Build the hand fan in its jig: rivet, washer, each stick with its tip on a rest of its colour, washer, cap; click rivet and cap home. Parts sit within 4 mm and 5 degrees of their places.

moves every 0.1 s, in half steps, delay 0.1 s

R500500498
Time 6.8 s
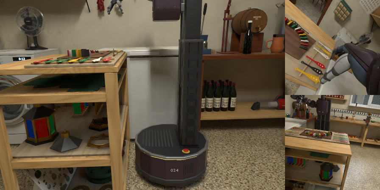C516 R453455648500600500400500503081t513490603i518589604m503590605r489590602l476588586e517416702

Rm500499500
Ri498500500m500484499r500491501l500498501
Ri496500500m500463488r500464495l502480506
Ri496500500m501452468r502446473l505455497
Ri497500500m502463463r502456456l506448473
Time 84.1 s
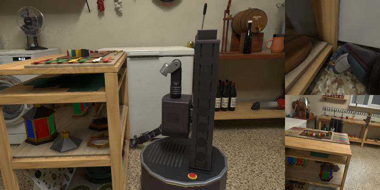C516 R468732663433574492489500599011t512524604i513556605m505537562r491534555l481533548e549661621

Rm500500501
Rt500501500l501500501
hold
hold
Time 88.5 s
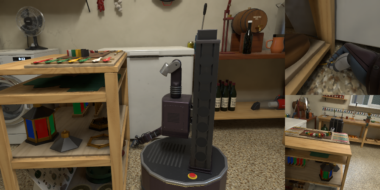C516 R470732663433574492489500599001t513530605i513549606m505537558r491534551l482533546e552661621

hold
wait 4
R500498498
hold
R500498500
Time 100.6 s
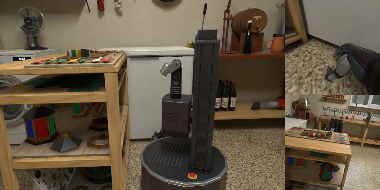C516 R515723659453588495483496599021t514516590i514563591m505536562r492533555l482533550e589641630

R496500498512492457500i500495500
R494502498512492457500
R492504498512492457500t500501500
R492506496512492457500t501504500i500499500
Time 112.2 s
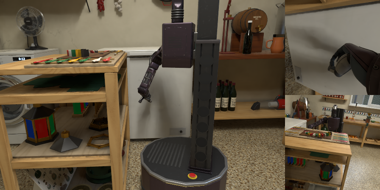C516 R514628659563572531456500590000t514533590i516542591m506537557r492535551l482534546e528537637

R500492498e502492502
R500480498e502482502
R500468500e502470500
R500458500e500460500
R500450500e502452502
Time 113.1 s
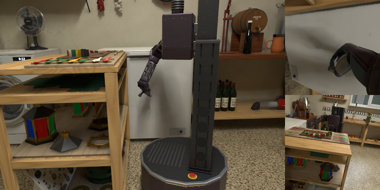C516 R514612659563572531456500590000t514533590i516542591m506537557r492535551l482534546e529521638

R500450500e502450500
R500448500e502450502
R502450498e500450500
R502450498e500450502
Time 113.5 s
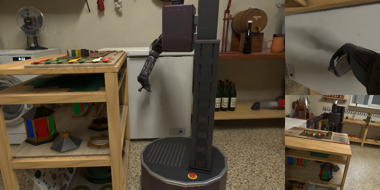C516 R514604659563572531456500590000t514533590i516542591m506537557r492535551l482534546e529512638

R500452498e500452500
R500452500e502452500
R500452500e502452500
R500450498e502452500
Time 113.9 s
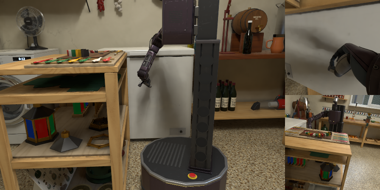C516 R514594659563572531456500590000t514533590i516542591m506537557r492535551l482534546e529502638

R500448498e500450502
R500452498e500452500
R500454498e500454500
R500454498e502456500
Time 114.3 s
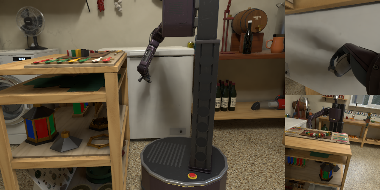C516 R514584659563572531456500590000t514533590i516542591m506537557r492535551l482534546e529493638

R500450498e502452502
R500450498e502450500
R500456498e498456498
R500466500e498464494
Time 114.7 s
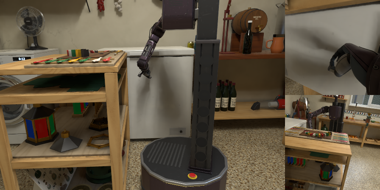C516 R514576659563572531456500590000t514533590i516542591m506537557r492535551l482534546e529484638

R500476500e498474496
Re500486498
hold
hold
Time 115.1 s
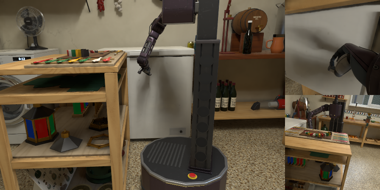C516 R514572659563572531456500590000t514533590i516542591m506537557r492535551l482534546e528481637

hold
R500502498
R500508498e500508500
R500516498e502516502
R502522498e502522504
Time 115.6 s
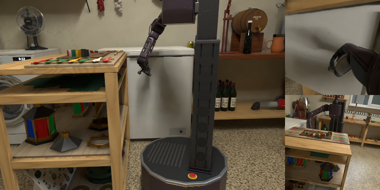C516 R514574659563572531456500590000t514533590i516542591m506537557r492535551l482534546e528483637

R500528498e502528502
R500536498e502536500
R500542498e502542500
R500550498e500548498
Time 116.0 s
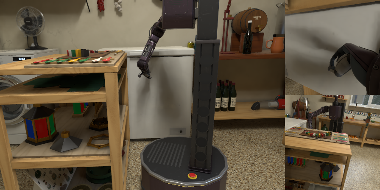C516 R514582659563572531456500590000t514533590i516542591m506537557r492535551l482534546e528490637

R500556500e498554496
R500556500e500554496
R502552500e502552498
R500546498e502546500
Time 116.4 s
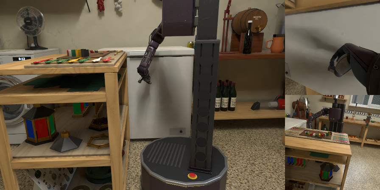C516 R514593659563572531456500590000t514533590i516542591m506537557r492535551l482534546e528500636

R500544498e500544502
R500546498e500546502
R500548498e502548502
R500548500e502550502
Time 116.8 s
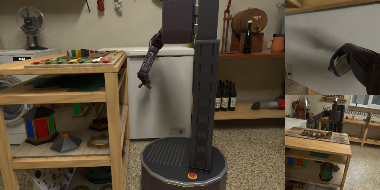C516 R514602659563572531456500590000t514533590i516542591m506537557r492535551l482534546e528510636

R500546500e502548502
R500548500e500548500
R500546498e500546500
R500548498e500548500
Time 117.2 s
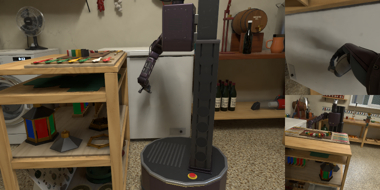C516 R514611659563572531456500590000t514533590i516542591m506537557r492535551l482534546e528519636

R500546498e502546502
R500548498e502550502
R500550500e502550500
R500548500e502548500
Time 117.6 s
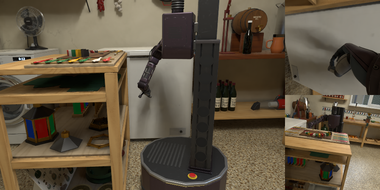C516 R514622659563572531456500590000t514533590i516542591m506537557r492535551l482534546e528529636

R500546498e500546502
R500546498e500546502
R500550500e500550500
R502550500e502550500
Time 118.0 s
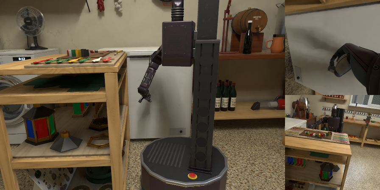C516 R514630659563572531456500590000t514533590i516542591m506537557r492535551l482534546e528538636

R500548498e502548500
R500546498e502548500
R500544498e500544502
R500544500e500546502
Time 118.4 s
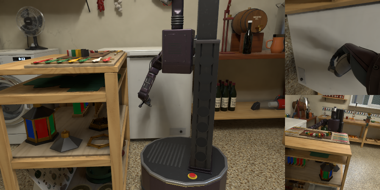C516 R514641659563572531456500590000t514533590i516542591m506537557r492535551l482534546e528548636

R500550500e500550500
R500550500e502550500
R500550498e500550500
R500548498e500548500
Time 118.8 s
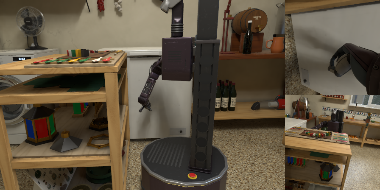C516 R514650659563572531456500590000t514533590i516542591m506537557r492535551l482534546e528557636

R500548498e500550500
R500546500e502548502
R500548500e502550500
R500548500e502548500
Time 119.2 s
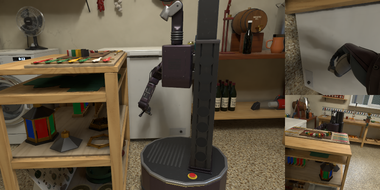C516 R514659659563572531456500590000t514533590i516542591m506537557r492535551l482534546e528567636

R500546498e500546500
R500544500e500544502
R500540500e502542504
R502536500e504538508
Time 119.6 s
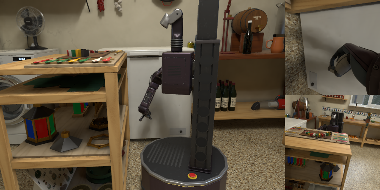C516 R514668659563572531456500590000t514533590i516542591m506537557r492535551l482534546e528576637

R500528498e502530506
R500520500e502522502
R500512500e502510500
hold
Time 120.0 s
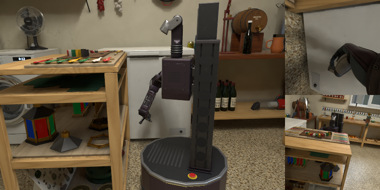C516 R514672659563572531456500590000t514533590i516542591m506537557r492535551l482534546e528580637

hold
hold
R500502498
R500506498
R500516498e500516500
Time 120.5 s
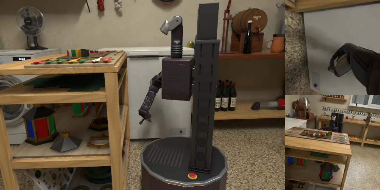C516 R514673659563572531456500590000t514533590i516542591m506537557r492535551l482534546e528581637

R500526500e502528502
R500538500e502540502
R500546500e500546498
R500556498e498554494
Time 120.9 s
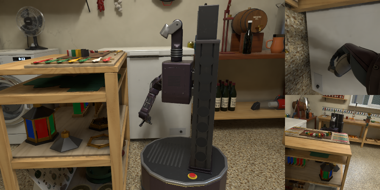C516 R514679659563572531456500590000t514533590i516542591m506537557r492535551l482534546e528588637

R500556500e498554494
R500550500e500550498
R500548500e500548500
R500548498e500550500
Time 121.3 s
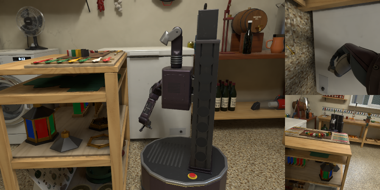C516 R514690659563572531456500590000t514533590i516542591m506537557r492535551l482534546e528598636

R500548500e500550500
R500548500e500550500
R500548500e500550500
R500548500e500548500
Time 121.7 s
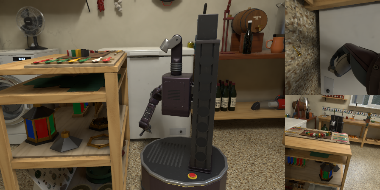C516 R514700659563572531456500590000t514533590i516542591m506537557r492535551l482534546e528608636

R500546500e502546502
R500548500e502548500
R500548500e502548500
R500546498e500548500
